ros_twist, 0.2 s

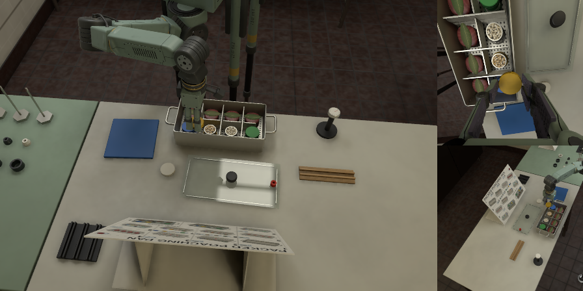R 582 196 128, 1 -1 -100, 98 19 1, 45. Base. Camera 1162 516 933, -53 -22 -82, -39 92 0

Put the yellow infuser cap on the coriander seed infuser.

twist: {linear: {x: -0.101, y: 0.071, z: -0.025}, angular: {x: 0.02, y: 0.02, z: 0.27}}
gripper: {position: 0.043}
cmd_vel: {linear: {x: 0.000, y: 0.000}, angular: {z: 0.00}}
